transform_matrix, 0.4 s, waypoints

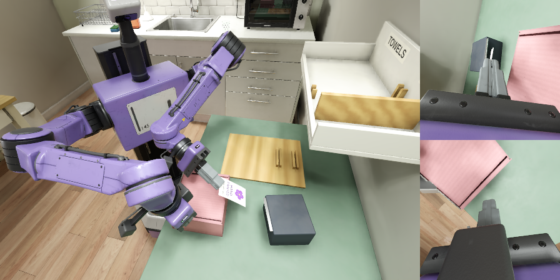R 585 -131 927, -4 24 -97, 99 17 0, 0. L 549 -6 929, 86 25 -44, -33 -37 -87, 0. Base. Camera 838 -204 1418, -62 39 -68, 58 82 -6
right matrix: -0.161 0.986 -0.042 0.585 0.957 0.167 0.236 -0.131 0.239 -0.003 -0.971 0.927; gripper: 0.000
left matrix: 0.382 -0.332 0.862 0.549 -0.893 -0.373 0.252 -0.006 0.238 -0.866 -0.439 0.929; gripper: 0.000
base: 0.000 0.000 0.000

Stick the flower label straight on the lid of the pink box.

right matrix: -0.161 0.986 -0.041 0.585 0.958 0.166 0.235 -0.131 0.239 -0.001 -0.971 0.927
left matrix: 0.302 -0.270 0.914 0.481 -0.936 -0.265 0.231 -0.062 0.180 -0.926 -0.333 0.916
